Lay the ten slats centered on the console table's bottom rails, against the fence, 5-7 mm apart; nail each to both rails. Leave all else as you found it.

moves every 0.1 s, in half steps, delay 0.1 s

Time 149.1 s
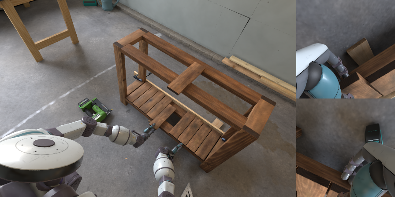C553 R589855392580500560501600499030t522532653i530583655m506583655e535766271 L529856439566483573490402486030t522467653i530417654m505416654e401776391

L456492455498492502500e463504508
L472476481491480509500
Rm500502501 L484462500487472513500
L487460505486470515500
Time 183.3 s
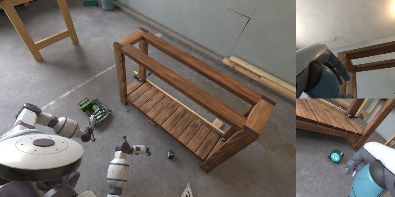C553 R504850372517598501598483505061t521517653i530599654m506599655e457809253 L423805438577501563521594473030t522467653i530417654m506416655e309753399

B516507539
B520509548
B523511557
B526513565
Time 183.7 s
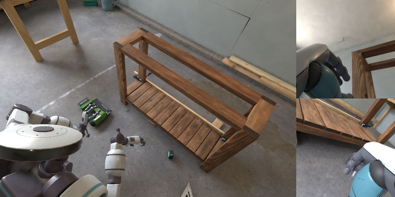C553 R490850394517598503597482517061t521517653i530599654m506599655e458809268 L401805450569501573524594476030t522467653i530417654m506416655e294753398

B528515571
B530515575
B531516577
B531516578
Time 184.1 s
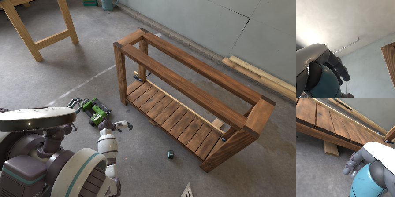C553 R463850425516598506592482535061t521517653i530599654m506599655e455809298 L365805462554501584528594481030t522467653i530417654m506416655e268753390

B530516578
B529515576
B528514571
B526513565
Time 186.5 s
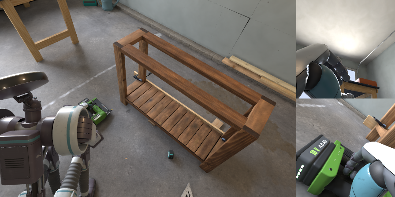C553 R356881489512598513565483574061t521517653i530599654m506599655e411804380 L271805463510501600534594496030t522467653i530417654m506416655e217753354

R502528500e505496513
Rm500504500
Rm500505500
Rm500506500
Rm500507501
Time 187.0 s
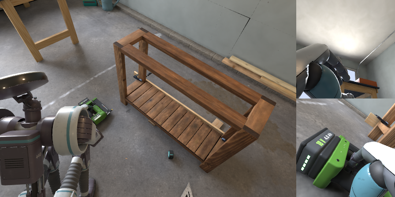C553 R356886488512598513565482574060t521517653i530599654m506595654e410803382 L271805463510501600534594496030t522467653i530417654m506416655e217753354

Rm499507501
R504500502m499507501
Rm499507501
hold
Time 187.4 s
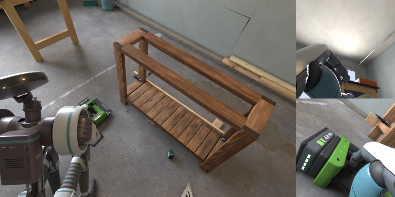C553 R356886488512598513565482574061t521517653i530599654m506597654e410803382 L271805463510501600534594496030t522467653i530417654m506416655e217753354

Rm499507501
hold
hold
Rm500505500
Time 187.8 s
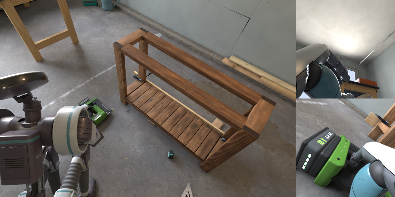C553 R356886488511598513565483574062t521517653i530599654m506599655e411803382 L271805463510501600534594496030t522467653i530417654m506416655e217753354

hold
hold
Lt500504501i499494502m500504498
Rm500504500 Lt499517503i497479504m501518485
Lt500531502i495467502m502529462
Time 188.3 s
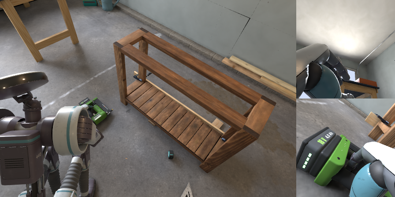C553 R356886488511599513565483574063t521517653i530599654m506601655e411803382 L271805463510501600534594496033t521469654i530413656m506419653e217753354

Rm500503500 Lt501535499i494467497m502521454
Lt501529496i495475494m502508463
Rm500502500 Lt500518496m501502480
Li498491497m500503491
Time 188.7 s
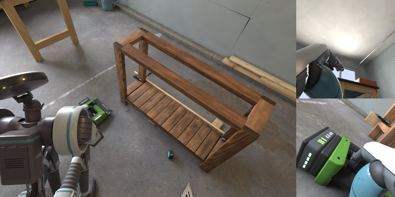C553 R356886488511599513565483574063t521517653i530599654m506601655e411803382 L271805463510501600534594496077t522508653i523378655m508445602e217753354

Rm500501500 Lm500501493
hold
hold
Rt500503500i500497500m500497500 Lt500492502i500504501
Rt500505500i500495500m500495500 Lt500489502i500508501
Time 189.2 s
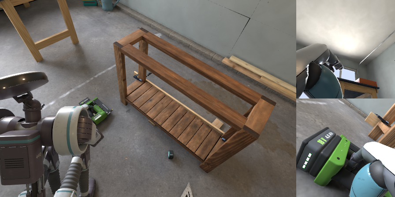C553 R356886488511599513565483574062t521517653i530599654m506600655e411803382 L271805463510501600534594496084t521514652i522374654m508446593e217753354

Ri500495500m500495500 Lt500487501i500510500
Rt500504500i500495500m500495500 Lt500489500i500507499
Rt500504500i500495500m500495500 Lt500491499
Rt500504500i500495500m500495500 Lt500491500i500505499
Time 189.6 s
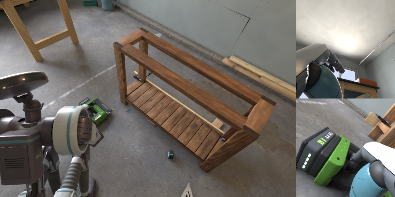C553 R356886489511599513565483574053t521521653i530594654m506596654e411803382 L271805463510501600534594496065t522501654i522386656m508446593e217753354

Rt500504500i500495500m500495500 Lt500490500i500507500
Rt500504500i500495500m500495500 Lt500489500i500509500
Rt500504500i500501500m500495500 Lt500490500i500510500
Rt500505500i500501500m500495500 Lt500498500i500505500
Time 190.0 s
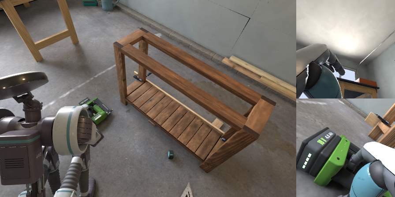C553 R356886489511599513565483574042t521526653i530588655m506588654e411803382 L271805463510501600534594496047t522487653i522395655m508446593e217753354

Rt500505500m500499500 Lt500495500i500507500m500500499
Rt500505500 Lt500501500i500501500m500499500
Rt500505500 Lt500498500i500503500
Rt500505500 Lt500497499i500505499
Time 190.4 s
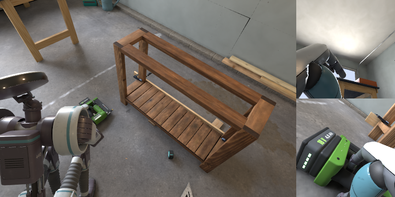C553 R356886489511599513565483574036t521531654i530589655m506586655e411803383 L271805463510501600534594496037t522482653i522402655m509446592e217753354

Rt500504500 Lt501485498i502516498m500500497
Rt500505500 Lt500499500i500501500m500501500
Rt500505500 Lt500502501m500500501
Rt500504500 Lm500500502
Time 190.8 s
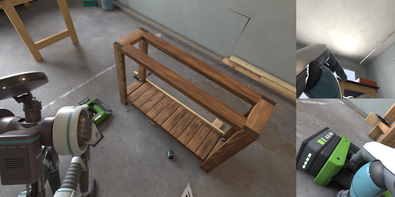C553 R356886489511599513565483574031t522537654i530589655m506587655e411803382 L271805463510501600534594496025t522474652i523412654m509445591e217753354

Rt500504500 Li499497500
Rt500504500
Rt500504500
Rt499504500
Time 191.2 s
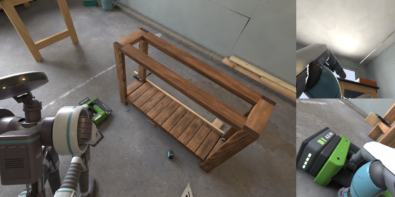C553 R356886489511599513565483574025t522542654i530589655m506587655e411803382 L271805463510501600534594496033t522479654i522405655m509446593e217753354

Rt500504498i500497499m500498499
Rt501515495i500489498m500493498
Rt503524490i500483496m500490497
Rt503527488i500482495m500489496
Rt503526489
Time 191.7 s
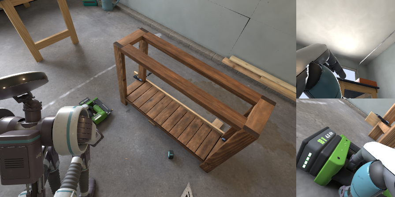C553 R356886488511599513565483574017t522547652i530586654m506584654e411803382 L271805463510501600534594496034t522479654i521405655m509446593e217753354

Rt502524490i499483496
hold
hold
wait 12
R502482500502500504500
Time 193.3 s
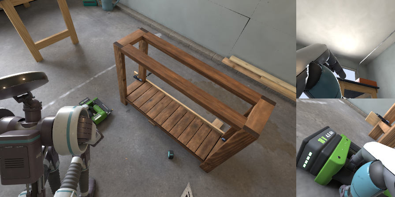C553 R356887488511599513565483574014t522549652i530585654m506583653e411803382 L271805463510501600534594496034t522479654i521405655m509446593e217753354

R508460501505500513500
R518432502504498522500
R526406501501498528500t502521491i500483495e578514466
R536392502501498530500e586510468
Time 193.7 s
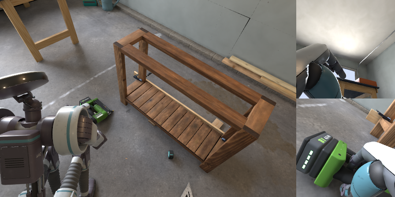C553 R358881489502599514566489574010t522552651i530584654m506582653e417805379 L271806463510501600534594496034t522479654i521405655m509446593e217753354

R550368507499496532500t503521491i500485496m501494498e602500488
R560370506497494532500e618488502
R567380509497492532500e612484501
R574398507495490532500e602482490
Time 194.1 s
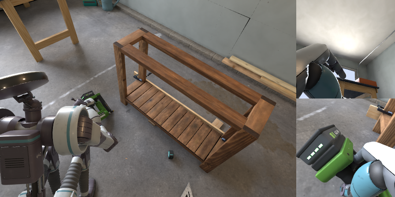C553 R368856489475596512565508576010t523552651i530583653m506582655e439805374 L271806463510501599534594496034t522479654i521405655m509446593e217753354

R583404510495490532500e600478488
R592408503495480532500e620466490
R601406492495462530500e651446493
R597406492492448523500e655426518
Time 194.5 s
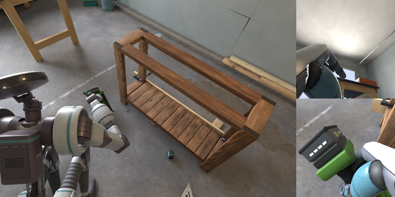C553 R384840489450587502551527582010t524553650i529585653m507583655e461801371 L271806463510501599534594496034t522479654i521405655m509446593e217753354

R577406512487438513500e622414567
R546414521482432502500i501483496m500491496e578418600
R518430506481430494500e538432606
R497450490483430488500e508448597
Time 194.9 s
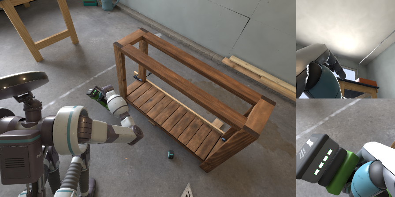C553 R397826487449579467508543590000t520562647i530578652m506586655e486785381 L271806463510501600534594496034t522479654i521405655m509446593e217753354

R489466493490434483500t507511496e489458593
R486474503496436479500e477464590
R481474510502434478500e469464587
R479472510506430479500e466464581
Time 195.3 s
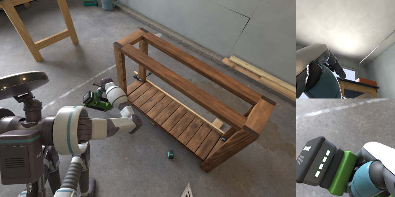C553 R396824483475577441474553581000t520562647i530579653m506585655e483777400 L271806463510501600534594496034t522479654i521405655m509446593e217753354

R477474508510428479500e465466573
R475476506512428479500e465468565
R476478504514428479500e468470555
R472472501516426482500e471470549
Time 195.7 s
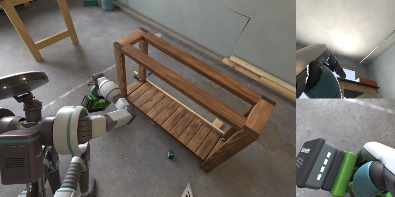C553 R393824483523578442441559556000t518562647i531579653m507587656e474771416 L271806463510501600534594496034t522479654i521405655m509446593e217753354

R472464501518426486500e477470544
R472456501517426490500e484468539
R472452501515426493500e488468535
R470450497511428495500e491470531 L517496496500500498500
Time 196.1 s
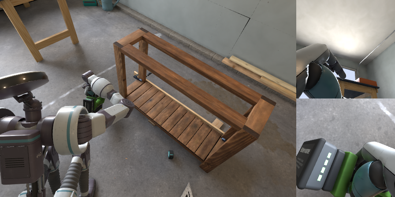C553 R391821484554577466426562526000t518562647i531579653m507587656e468765426 L271806463510501600534594496034t522479654i521405655m509446593e217753354

R470448495510428497500e495470528 L551494493498498496500
R472448495512428499500e502470522 L577492490497496494500
R472446495512428501500e506470519 L586490487495496493500
R473446493514430497500e510468519 L586492487495496493500
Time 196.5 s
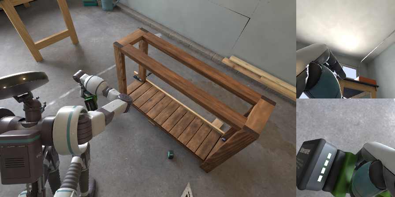C553 R386814484566575503426566486000t518563647i531579653m507588656e464759433 L281805462508502600537593495034t522479654i521405655m509446593e220757355

R473448491517430492500e506466523 L586492489497496494500
R475448491523432486500e506464523 L586492489497496494500
R477448492530434483500e508462521 L586490489495496493500
R477450492534436483500e514462518 L586490487495496493500
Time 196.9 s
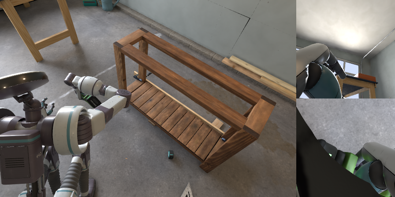C553 R381806485560566545449575458001t517563647i531579653m508588656e463752438 L299805460505506600542591493034t522479654i521405655m509446593e226765357

R479452492535438487500e525464511 L586492487497496494500
R481454492535440493500e536466504 L586492487497498494500
R483454492534444497500e546466499 L586492489497498494500
R485454492534446501500 L586492489497496494500
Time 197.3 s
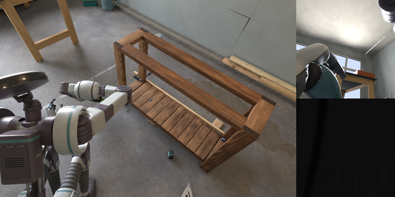C553 R375796486533540585485592463001t516563647i531580653m508589656e465744442 L320803457502510599547588490034t522479654i521405655m509446593e236775359

R487458493534448505500e561484478 L586490489495496493500e559546512
R488460497531452509500 L586490489495496493500e561544514
R488464497529454511500 L586492489497496494500e569550497
R490466497525464511500 L569494489497498494500e563548474
